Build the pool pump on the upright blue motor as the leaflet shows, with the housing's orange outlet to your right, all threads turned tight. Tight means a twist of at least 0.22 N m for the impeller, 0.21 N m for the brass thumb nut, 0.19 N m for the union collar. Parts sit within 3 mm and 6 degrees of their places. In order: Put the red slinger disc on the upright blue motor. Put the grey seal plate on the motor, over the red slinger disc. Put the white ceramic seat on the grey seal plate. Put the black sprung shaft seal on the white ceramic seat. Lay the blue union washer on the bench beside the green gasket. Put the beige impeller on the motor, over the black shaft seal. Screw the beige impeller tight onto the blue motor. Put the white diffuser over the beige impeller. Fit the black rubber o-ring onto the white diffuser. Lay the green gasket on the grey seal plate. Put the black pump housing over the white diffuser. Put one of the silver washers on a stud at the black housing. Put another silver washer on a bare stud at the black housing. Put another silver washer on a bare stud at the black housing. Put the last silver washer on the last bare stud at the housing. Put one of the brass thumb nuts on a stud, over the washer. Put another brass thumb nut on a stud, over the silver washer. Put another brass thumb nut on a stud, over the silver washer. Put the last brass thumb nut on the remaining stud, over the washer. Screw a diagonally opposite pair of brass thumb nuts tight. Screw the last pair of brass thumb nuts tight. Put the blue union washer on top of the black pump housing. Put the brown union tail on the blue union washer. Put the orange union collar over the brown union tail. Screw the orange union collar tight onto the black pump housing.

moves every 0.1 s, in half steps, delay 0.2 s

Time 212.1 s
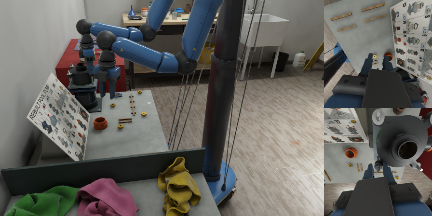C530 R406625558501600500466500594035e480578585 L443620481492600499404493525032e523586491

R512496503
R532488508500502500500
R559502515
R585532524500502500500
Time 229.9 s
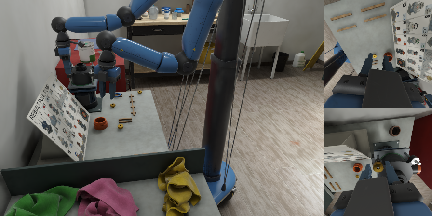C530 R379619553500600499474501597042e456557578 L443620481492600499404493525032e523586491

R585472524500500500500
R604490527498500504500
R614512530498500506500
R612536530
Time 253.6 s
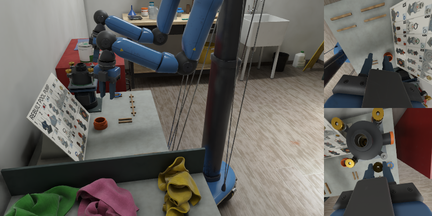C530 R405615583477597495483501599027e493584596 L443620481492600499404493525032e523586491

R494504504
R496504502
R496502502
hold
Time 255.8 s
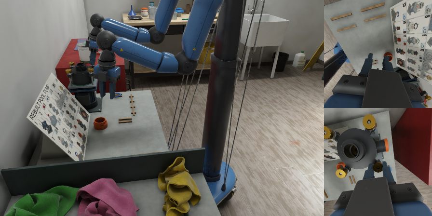C530 R401621586476597496484500599027e492584596 L443620481492600499404493525032e523586491

hold
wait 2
R500498500
R498490500502494500500
R498474500504486500500
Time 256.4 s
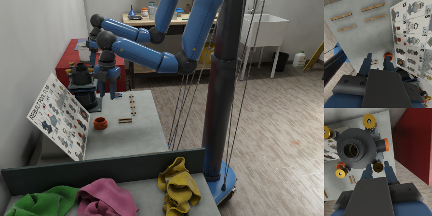C530 R402622585476597496483500599037e493584596 L443620481492600499404493525037e523586491

R494468498506472500500
R490474499510454497500
R486482499514444497500
R482488497514440497500
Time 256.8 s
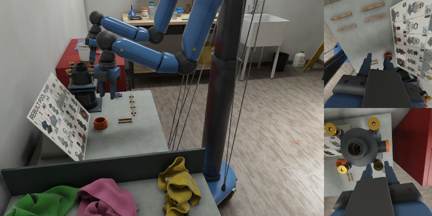C530 R400617585477597496467497594037e489583596 L443620481492600499404493525037e523586491

R480492497514438495500
R478494497514436497500
R478494495512436497500
R480496495512438497500
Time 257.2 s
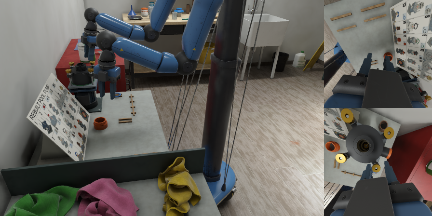C530 R396614585482598497428489569037e482580595 L443620481492600499404493525037e523586491

R480496497512438497500 L495498512500494500500
R480498497512436495500 L484496537502484500500
R478498497510436495500 L471494564502476498500
R476500497508438498500 L460492582502468498500
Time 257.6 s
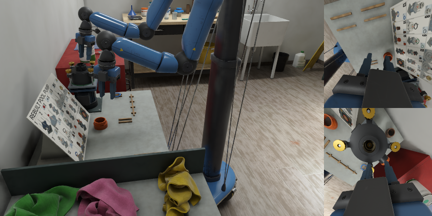C530 R392614584486599498404487526037e476576594 L442620483492600499403493522037e522586492

R476500497508438498500 L455490594504462498500
R478498497508436496500 L453490601504458498500
R478498497508436496500 L451490603504456498500
R480500497506436496500 L451490603504456498500
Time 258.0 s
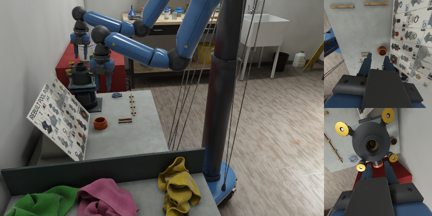C530 R386614583491600498405490471037e469572593 L432618505495600499400495492037e511582498

R480500495506436496500 L451490603504458498500
R478500495506436496500 L451490605502458498500
R478500497504436496500 L451490605502456498500
R478500497502436496500 L451490603502456498500
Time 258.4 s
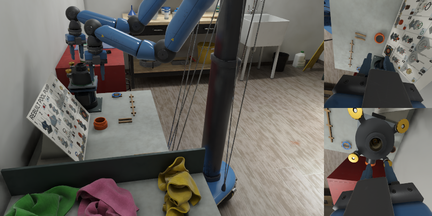C530 R381614582495600499429496429037e463567592 L421617528497600499408497460037e497574507

R478500497502438496500 L453490599502458498500
R480500497502442496500 L457492592502462498500
R484502497502450498500 L464496576502468500500
R488508497502462498500 L473504555502476500500
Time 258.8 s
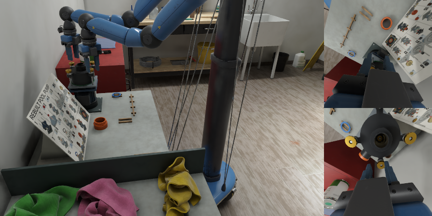C530 R377614581498600499464499407037e456561591 L411615547500600499423499436037e484560520

R492516496502476498500 L484514533502486500500
R496522498 L493522512
R500526498 L500526502
R502526500 L502526498
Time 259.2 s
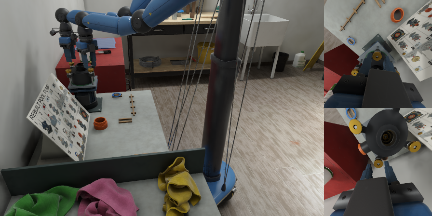C530 R374617581500600500488500401037e453558591 L406617558501600499434500425037e478551525

R502518500 L500518500
L500506500
hold
hold
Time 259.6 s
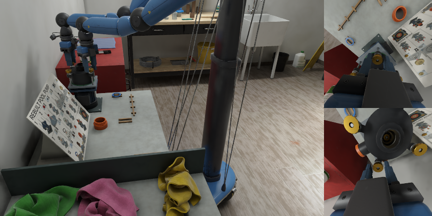C530 R374622581500600500488501401037e453558591 L406622558500600500434500425037e478550525

R502500500500500500477 L500500500500498500478
hold
hold
R500498500
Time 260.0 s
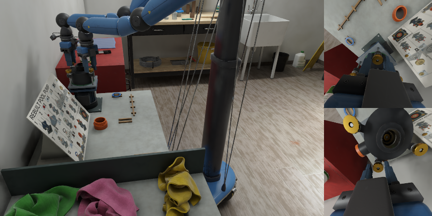C530 R374622581500600500488500401028e453558591 L406622558501600500435500424037e477550525

hold
hold
R500498500500526500500 L500498498500528500500
R500498500500574500500 L500498498500574500500
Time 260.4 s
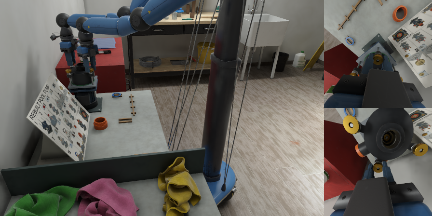C530 R374622581500600500488500401027e453558591 L406622558501600500434500424028e478550525

R500498500500606502500 L500498498500604502500
R500498500500614502500 L500498498500614502500
R500498500500614500500 L500498498500618500500
R500498500500616500500 L500498498500618500500
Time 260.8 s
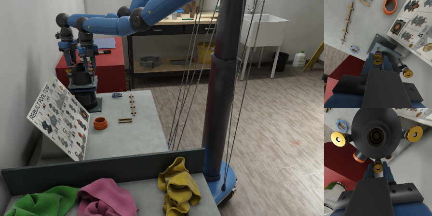C530 R374622581500600500435500424027e453558591 L406622558500600500404500473028e478551525

R500498500500616500500 L500498498500616500500
R500498502500616500500 L500498498500616500500
R500498502500616502500 L500498498500618500500
R500498500500616502500 L500498498500618500500
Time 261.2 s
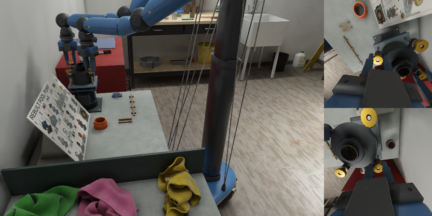C530 R374622581501600500400501501027e453557591 L406622558500600500418500557028e478550525

R500498500500616500500 L500498498500616500500
R502498500500616500500 L500498498500618500500
R502498500500616500500 L500498498500616500500
R502498500500616500500 L500498498500616500500
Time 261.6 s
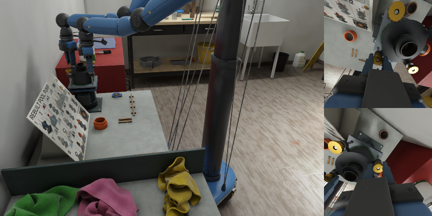C530 R374622581500600500438500578027e453558591 L406622558500600500493500600028e478551525

R502498500500616500500 L500498498500616500500
R502498500500616500500 L500498500500616500500
R502498500500616500500 L500498500500616500500
R502498500500616500500 L500498500500616500500
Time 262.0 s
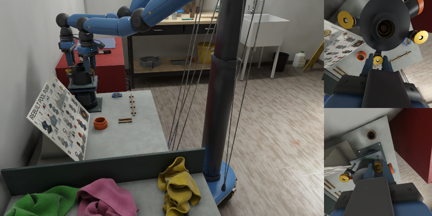C530 R374622581500600500521500598027e453558591 L406622558500600500573500569028e478551525

R502498500500616500500 L500498498500616500500
R502498498500616500500 L500498498500616500500
R502498498500616500500 L500498498500616500500
R500498498500616500500 L500498500500616500500
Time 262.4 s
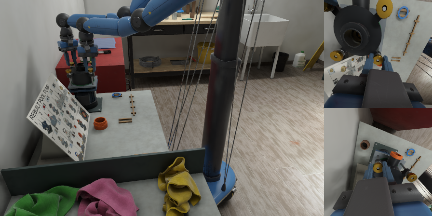C530 R374622581500600500589500545027e453558591 L406622558500600500599500487028e478551525

R500498498500616500500 L500498500500616500500
R500498498500616500500 L500498500500616500500
R500498498500616500500 L500498500500616500500
R500498500500616500500 L500498500500616500500
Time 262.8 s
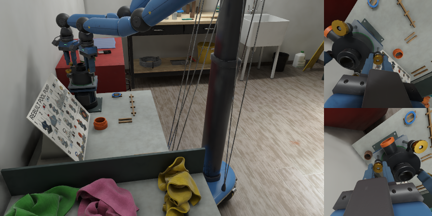C530 R374622581500600500587500450027e453558591 L406622558500600500543500410028e478551525

R500498500500590500500 L500498498500590500500
R500498500500542502500 L500498498500542500500
R500498498500510500500
R500498500500502500500
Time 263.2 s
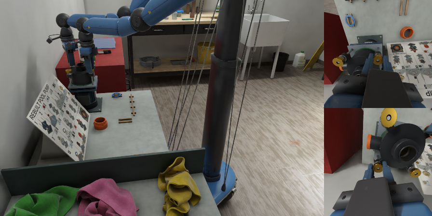C530 R374622581500600500542500409027e453558591 L406622558500600500483500401028e478550525

L500498498500500500500
hold
hold
R500498500500500500510 L500498498500500500510
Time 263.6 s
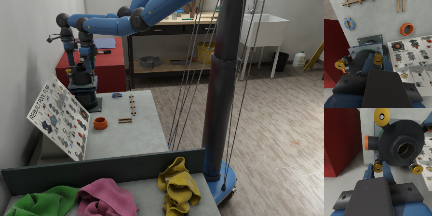C530 R374622581500600500540500408027e453558591 L406622558500600500481500402028e478551525

R500498500500500500508 L500498498500500500508
hold
hold
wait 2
R500500500500472500500 L502500502498474500500
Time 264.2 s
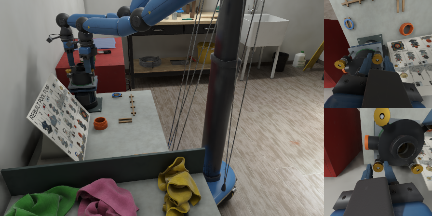C530 R374622581500600500540500408035e453558591 L406622558500600500481500402036e478550525

R500500500500426500500 L502500502498426500500
R502500500500396500500 L500500500500394500500
R502500498500386500500 L500500498500386500500
R500498498500384500500 L500498500500384500500
